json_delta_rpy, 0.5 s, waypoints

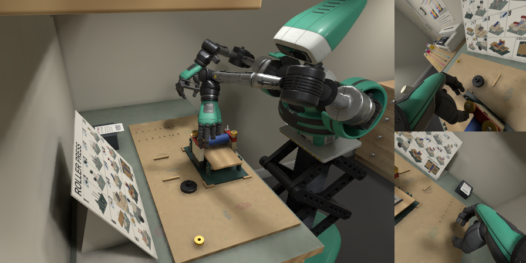R 456 -309 986, 0 0 -100, 100 -1 0, 32, tips 15 24 124, 24 71 125, 6 71 125, -10 41 66, -21 39 59. L 523 31 946, 0 0 -100, -39 -92 0, 42, tips 11 -12 125, 24 -69 126, 6 -69 125, -10 -40 66, -21 -39 59. Base. Camera 831 767 1415, -32 -82 -47, -93 36 1

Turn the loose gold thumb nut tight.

{"right": {"position": {"x": 0.5, "y": 0.5, "z": -0.2}, "rotation": {"roll": 0.0, "pitch": 0.1, "yaw": 0.0}, "thumb": {"thumb_x": 0.0, "thumb_y": -0.4, "thumb_z": 0.0}, "index": {"index_x": 0.0, "index_y": -0.1, "index_z": 0.0}, "middle": {"middle_x": -0.6, "middle_y": 0.5, "middle_z": -0.3}, "little": {"little_x": 0.2, "little_y": 0.0, "little_z": 0.1}}, "left": {"position": {"x": 20.4, "y": -3.2, "z": -0.2}, "rotation": {"roll": 0.1, "pitch": 0.0, "yaw": 0.2}, "grip": 0.24, "thumb": {"thumb_x": 5.1, "thumb_y": -19.8, "thumb_z": -2.1}, "index": {"index_x": -0.1, "index_y": 0.6, "index_z": 0.0}, "middle": {"middle_x": 0.0, "middle_y": -0.1, "middle_z": 0.0}, "ring": {"ring_x": -0.1, "ring_y": 0.1, "ring_z": 0.0}, "little": {"little_x": 0.3, "little_y": -0.1, "little_z": 0.1}}, "base": {"forward": 0.0, "left": 0.2, "turn_left": 0.0}}
